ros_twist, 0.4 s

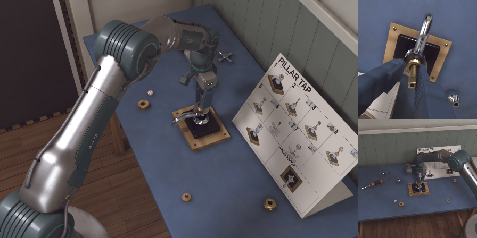R 692 146 959, 0 0 -100, 36 93 0, 23. Base. Camera -28 -489 2000, 45 46 -77, 71 -71 -1

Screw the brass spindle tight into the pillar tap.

twist: {linear: {x: 0.000, y: -0.002, z: -0.001}, angular: {x: 0.01, y: 0.00, z: 0.04}}
gripper: {position: 0.000}
cmd_vel: {linear: {x: 0.000, y: 0.000}, angular: {z: 0.000}}
